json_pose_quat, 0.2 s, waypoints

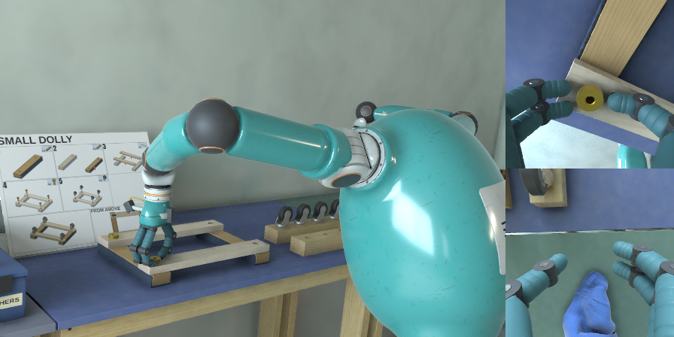R 415 -412 134, 6 26 -96, 98 -18 1, 47, tips 0 -32 146, 12 32 147, -12 32 146. L 407 422 47, 0 -3 -100, 22 -98 3, 32, tips 0 25 129, 12 -25 131, -12 -24 131. Base. Camera -546 1329 535, 60 -78 -19, -78 -62 9
{"right": {"position": [0.415, -0.412, 0.134], "rotation": [0.083, -0.762, -0.633, -0.106], "gripper": 0.047, "thumb": [0.000, -0.032, 0.146], "index": [0.012, 0.032, 0.147], "middle": [-0.012, 0.032, 0.146]}, "left": {"position": [0.407, 0.422, 0.047], "rotation": [0.013, 0.994, 0.110, 0.001], "gripper": 0.032, "thumb": [0.000, 0.025, 0.129], "index": [0.012, -0.025, 0.131], "middle": [-0.012, -0.024, 0.131]}, "base": [0.000, 0.000, 0.000]}

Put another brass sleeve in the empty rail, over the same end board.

{"right": {"middle": [-0.012, 0.031, 0.146]}, "left": {"position": [0.407, 0.422, 0.048], "gripper": 0.033, "thumb": [0.000, 0.026, 0.129], "index": [0.012, -0.026, 0.131], "middle": [-0.012, -0.025, 0.131]}}
